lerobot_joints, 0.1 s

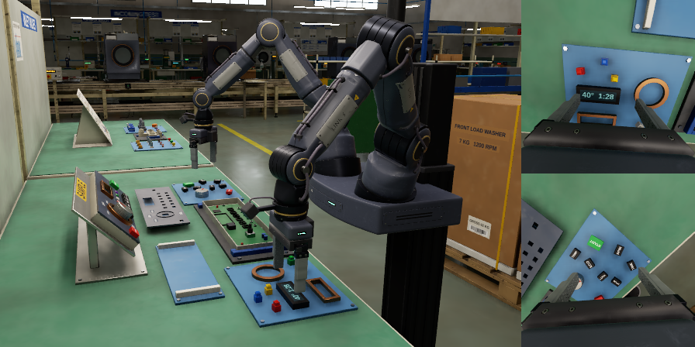R joints 12 29 -17 96 -13 47 27, 446 -403 920, 0 0 -100, -70 -71 -1, 110. L joints 25 36 -3 94 -24 44 -11, 452 416 869, 0 0 -100, 1 -100 0, 101. Torso joints 538. Base. Camera 795 1245 1302, -31 -92 -24, -95 32 1
{"right_j1.pos": 11.9, "right_j2.pos": 29.5, "right_j3.pos": -16.7, "right_j4.pos": 95.8, "right_j5.pos": -13.0, "right_j6.pos": 47.3, "right_j7.pos": 26.8, "right_grip.pos": 100, "left_j1.pos": 25.4, "left_j2.pos": 35.5, "left_j3.pos": -2.5, "left_j4.pos": 93.7, "left_j5.pos": -23.6, "left_j6.pos": 43.6, "left_j7.pos": -10.7, "left_grip.pos": 92, "t1.pos": 537.9, "forward.pos": 0.0, "left.pos": 0.0, "turn_left.pos": 0.0}

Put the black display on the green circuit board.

{"right_j1.pos": 11.9, "right_j2.pos": 29.5, "right_j3.pos": -16.7, "right_j4.pos": 95.8, "right_j5.pos": -13.0, "right_j6.pos": 47.2, "right_j7.pos": 26.9, "right_grip.pos": 100, "left_j1.pos": 28.7, "left_j2.pos": 36.4, "left_j3.pos": -1.2, "left_j4.pos": 91.6, "left_j5.pos": -24.2, "left_j6.pos": 44.0, "left_j7.pos": -12.7, "left_grip.pos": 92, "t1.pos": 538.3, "forward.pos": -0.2, "left.pos": -0.2, "turn_left.pos": 0.0}
